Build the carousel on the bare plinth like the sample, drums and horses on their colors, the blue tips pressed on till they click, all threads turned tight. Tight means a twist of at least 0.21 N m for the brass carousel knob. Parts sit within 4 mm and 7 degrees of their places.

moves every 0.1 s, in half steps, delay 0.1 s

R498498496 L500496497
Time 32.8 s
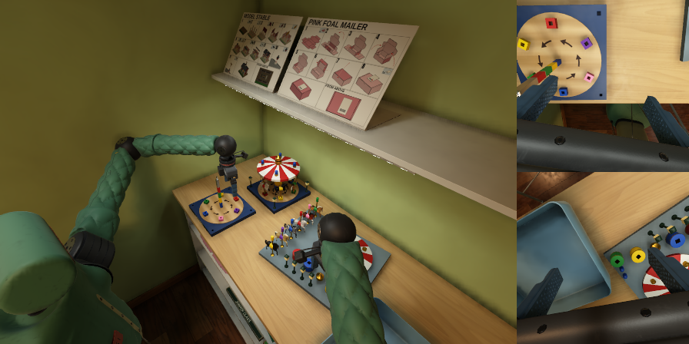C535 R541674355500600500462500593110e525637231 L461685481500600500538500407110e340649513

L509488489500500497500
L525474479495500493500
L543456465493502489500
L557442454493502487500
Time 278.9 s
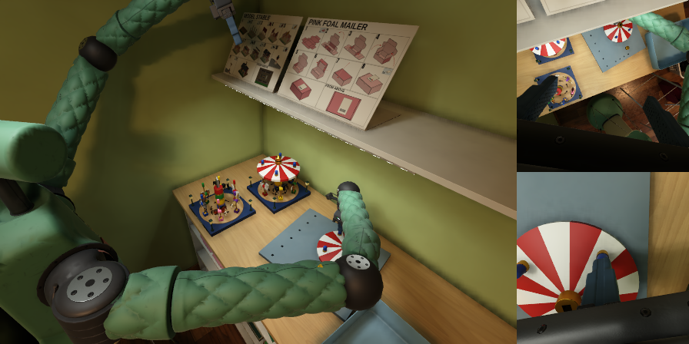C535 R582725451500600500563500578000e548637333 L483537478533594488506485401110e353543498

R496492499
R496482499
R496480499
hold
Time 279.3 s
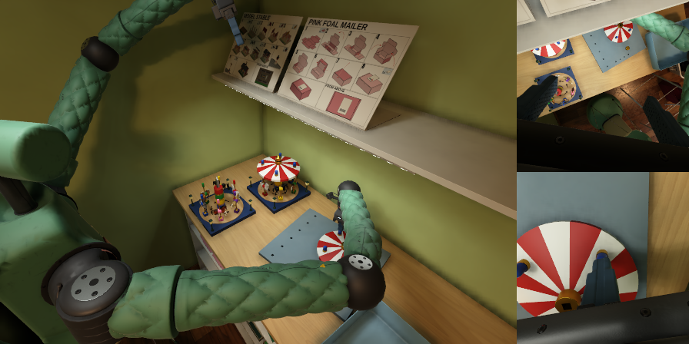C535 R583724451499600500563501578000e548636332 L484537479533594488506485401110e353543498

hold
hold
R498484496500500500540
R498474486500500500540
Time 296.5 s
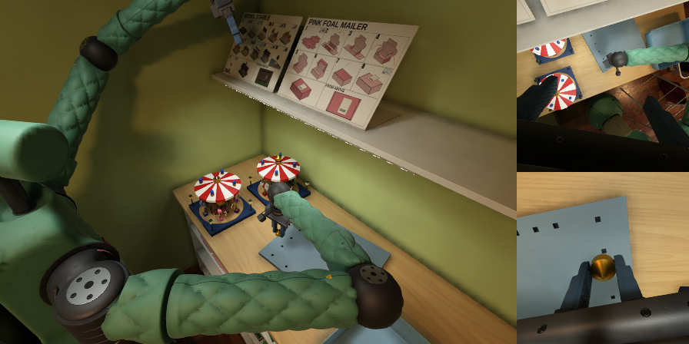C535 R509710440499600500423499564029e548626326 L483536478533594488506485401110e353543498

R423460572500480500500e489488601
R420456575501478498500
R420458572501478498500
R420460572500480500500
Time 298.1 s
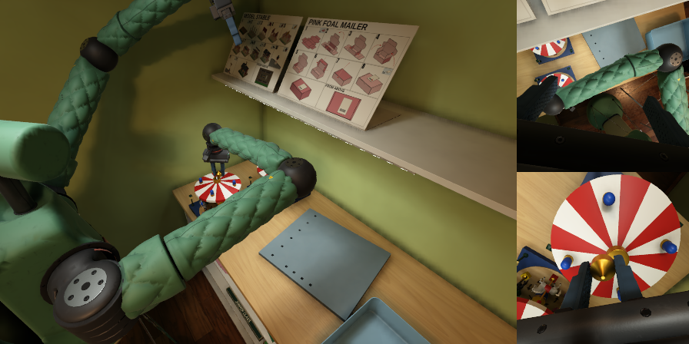C535 R443679503500600500400500507029e517612403 L483537479533594488506485401110e353543497

R495516503
R501504498
hold
hold
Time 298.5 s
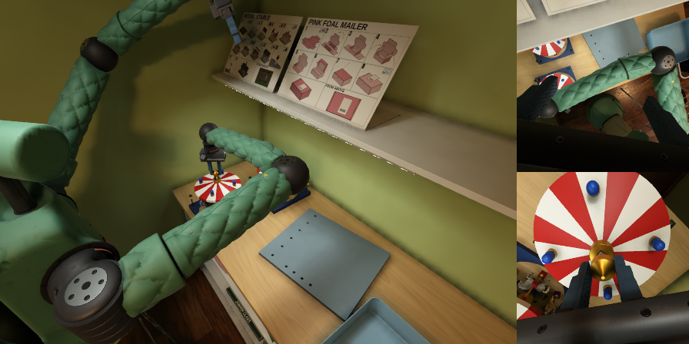C535 R442682505500600500400500506029e516614404 L483537479533594488506485401110e353543497

hold
hold
R501496496
R502496494
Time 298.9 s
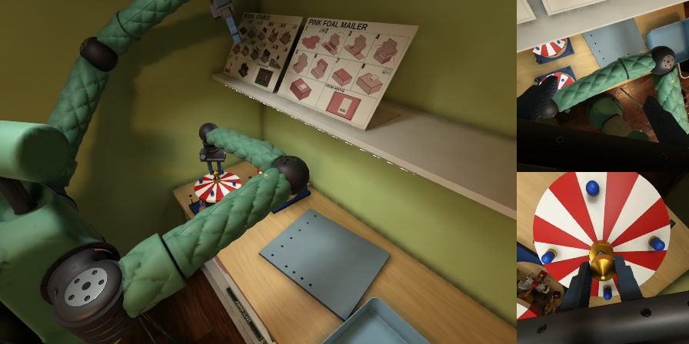C535 R441682505500600500400500506029e516614404 L482536479533593488506485401110e353543497

hold
hold
hold
hold
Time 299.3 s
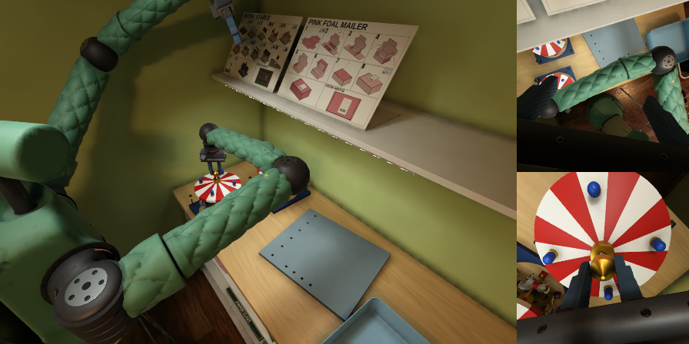C535 R442682504500600500400500506029e517614404 L483537479533594488506485401110e353543497

R500500497
R501502496
R501506496
R501506496
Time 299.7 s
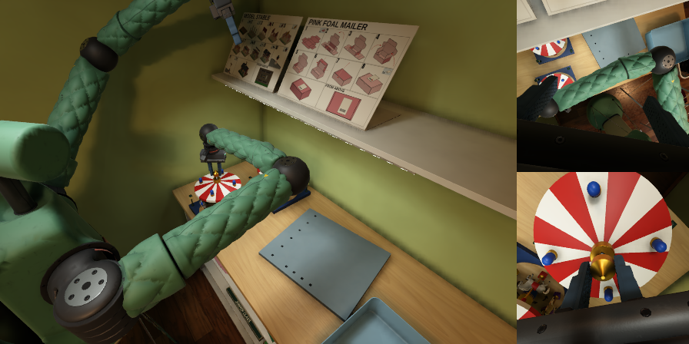C535 R442683504500600500400500506029e517614404 L483537479533594488506485401110e353543497

R500506497
R500504497
R500506497
R500506497
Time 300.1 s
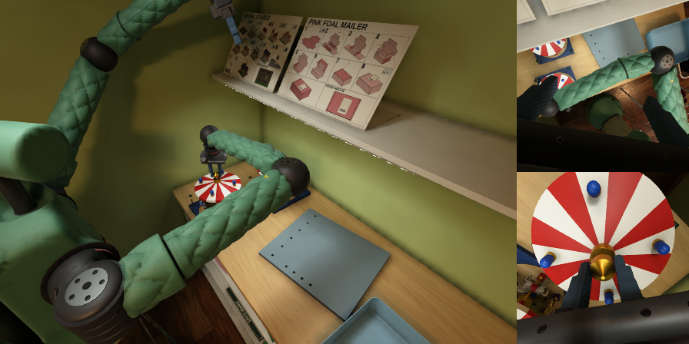C535 R442685504500600500400500506029e517615404 L483537479533594488506485401110e353543497

R500504497
R500496497
hold
hold
hold
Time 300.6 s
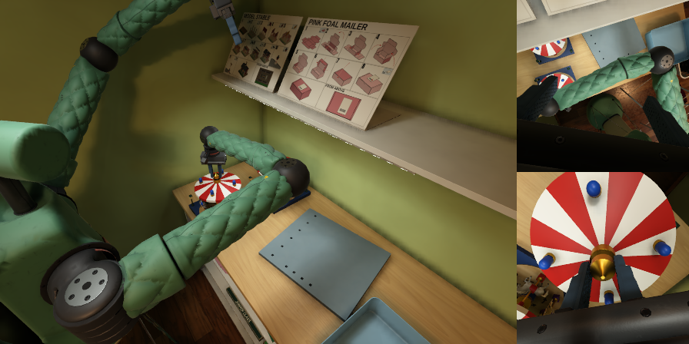C535 R442686504500600500400500506029e517616404 L483537479533594488506485401110e353543497

hold
hold
R500496497503542500500
R500498497503586500500
R500498497500600500500
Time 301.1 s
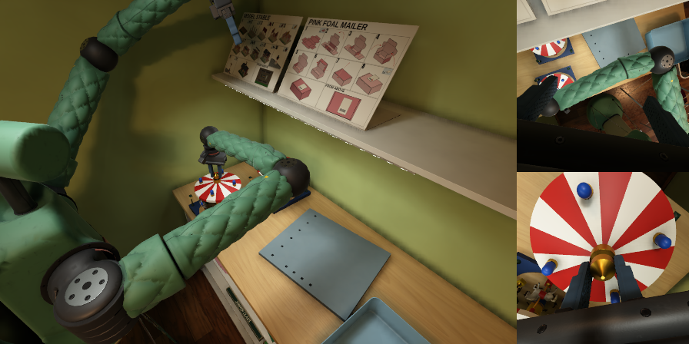C535 R442686504500600501407500537029e517615404 L483537479533594488506485401110e353543497

R500498497500600500500e495500506
R500498497500604500500
R500498497500604500500
R500498497502604501500e496500505
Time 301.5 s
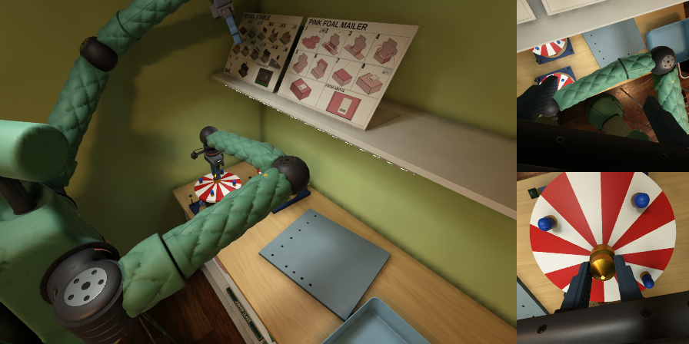C535 R442686504500600500458500591029e516613404 L483537479533594488506485401110e353543497

R500498497502604501500
R500498497500602500500
R500498497500604500500e496500505
R500498497502604501500
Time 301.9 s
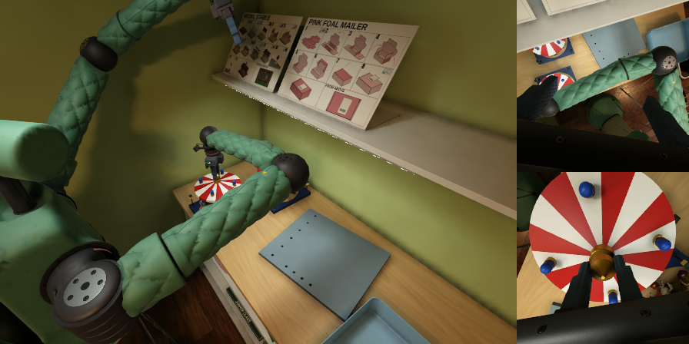C535 R442686504500600500534500594029e516611404 L483537479533594488506485401110e353543497

R500498497502602501500e495494503
R500498497500606500500
R500498497500602500500
R500498497500602500500
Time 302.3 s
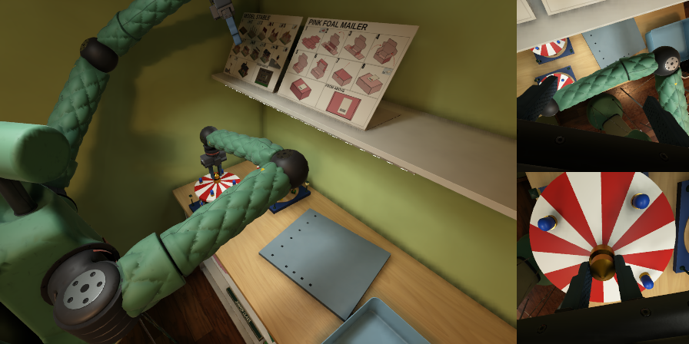C535 R442686504500600500590500544029e515607404 L483536479533594488506485401110e353543497

R500498497500604500500
R500498497500604500500e495496506
R500498497500604500500
R500498497502606501500e493490505
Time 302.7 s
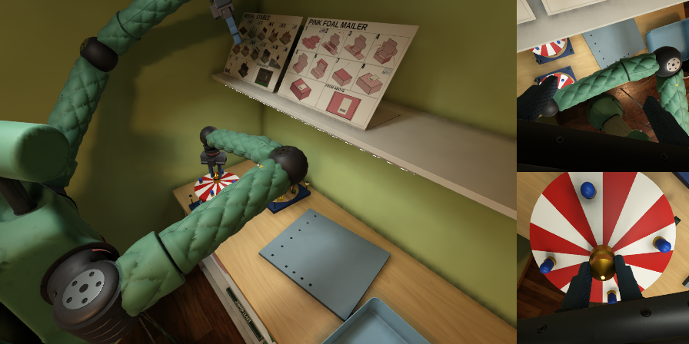C535 R442686504500600500597500477029e515605404 L483536479533594488506485401110e353543497

R500498497502604501500
R500498497500604500500
R500498497500604500500
R500498497500602500500
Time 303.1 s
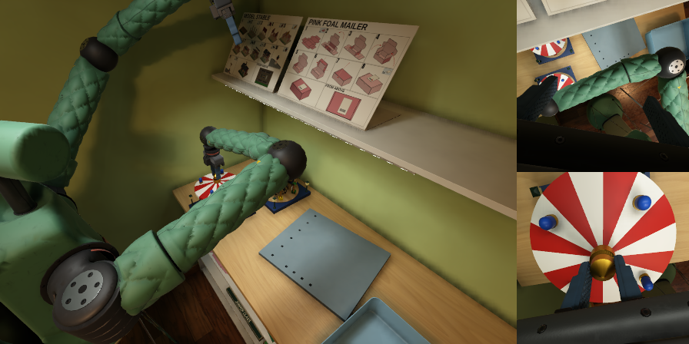C535 R442686504500600500554500416029e513601404 L483537479533594488506485401110e353543497

R500498497500604500500e489486507
R500498497502602501500
R500498497500596500500
R500498497500560500500
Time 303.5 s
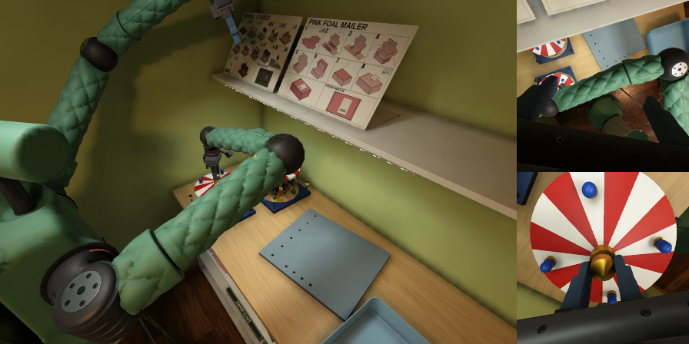C535 R442686504500600500479500402029e512596404 L483537479533594488506485401110e353543497

R500498497502520501500
hold
hold
R500498497500454500510
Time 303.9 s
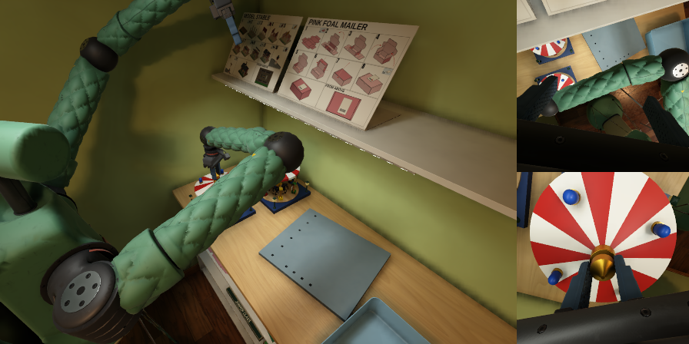C535 R442686504500600500462500407029e511594404 L483537479533594488506485401110e353543497

R500498497500408500500
R500498497500390500500
R498498496500388500500e506534505
R500498497500390500500
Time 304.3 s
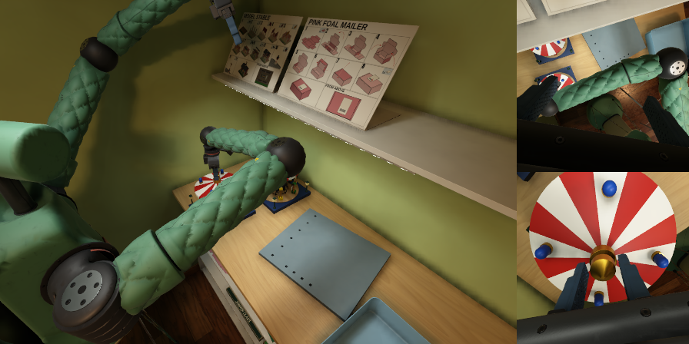C535 R442686504500600500535500406039e513599404 L483537479533594488506485401110e353543497

R500496497501390498500
R500498497502392501500
R501496496502392501500
R501496496500392500500e502526504
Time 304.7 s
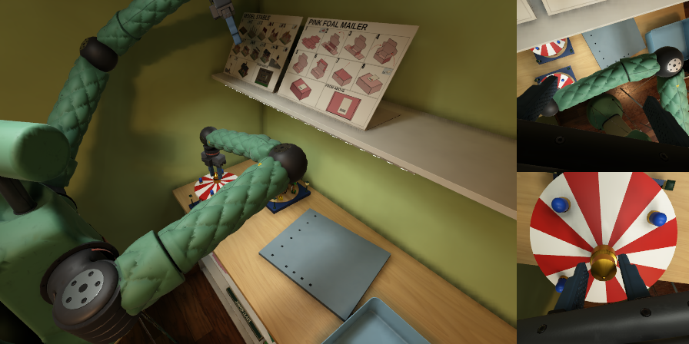C535 R442686504500600500588500453039e514603404 L483536479533594488506485401110e353543497

R500498497501388498500
R498498499501388498500
R500498497500388500500
R500496497500392500500e502526504
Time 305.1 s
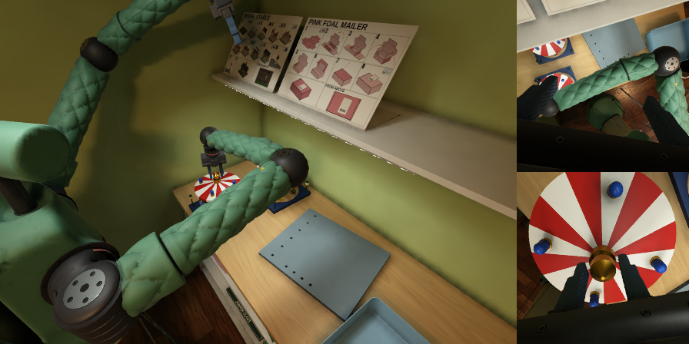C535 R442686504500600500594500533039e515607404 L483536479533594488506485401110e353543497

R501496496500390500500
R499496494500390500500
R498498496500388500500e499522504
R500496497500388500500
